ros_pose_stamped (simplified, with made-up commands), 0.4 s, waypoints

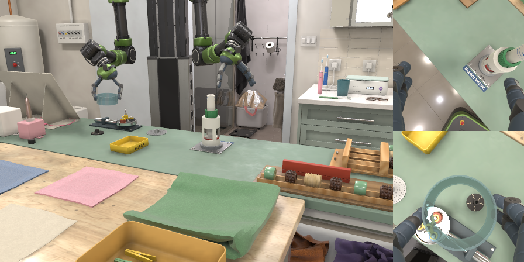R 447 -151 166, 44 12 -89, 38 -92 6, 88, tips 0 -52 145, 12 53 147, -12 53 146. L 486 433 239, 44 24 -87, 47 -88 0, 126, tips 0 75 145, 12 -74 147, -12 -74 147. Base. Camera 1931 543 465, -94 -18 -28, -18 98 -2
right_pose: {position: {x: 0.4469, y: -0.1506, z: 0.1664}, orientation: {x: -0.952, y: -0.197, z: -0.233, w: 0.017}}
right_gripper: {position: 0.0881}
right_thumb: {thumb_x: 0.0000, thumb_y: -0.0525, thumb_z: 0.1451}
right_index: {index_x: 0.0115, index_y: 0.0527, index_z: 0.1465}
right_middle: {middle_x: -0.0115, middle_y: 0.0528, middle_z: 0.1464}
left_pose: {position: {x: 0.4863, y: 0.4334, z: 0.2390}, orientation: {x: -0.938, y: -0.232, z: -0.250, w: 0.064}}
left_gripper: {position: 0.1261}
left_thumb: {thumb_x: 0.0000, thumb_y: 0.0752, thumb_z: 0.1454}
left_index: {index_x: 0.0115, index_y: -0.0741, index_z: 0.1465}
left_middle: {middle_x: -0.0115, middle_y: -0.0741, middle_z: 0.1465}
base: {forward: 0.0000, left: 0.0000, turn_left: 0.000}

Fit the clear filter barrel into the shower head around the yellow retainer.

right_pose: {position: {x: 0.3862, y: -0.1014, z: 0.1432}, orientation: {x: -0.910, y: -0.329, z: -0.241, w: 0.083}}
right_gripper: {position: 0.0731}
right_thumb: {thumb_x: 0.0000, thumb_y: -0.0427, thumb_z: 0.1453}
right_index: {index_x: 0.0115, index_y: 0.0441, index_z: 0.1468}
right_middle: {middle_x: -0.0115, middle_y: 0.0452, middle_z: 0.1467}
left_pose: {position: {x: 0.4862, y: 0.4334, z: 0.2391}, orientation: {x: -0.938, y: -0.232, z: -0.250, w: 0.064}}
base: {forward: 0.0000, left: 0.0002, turn_left: 0.000}
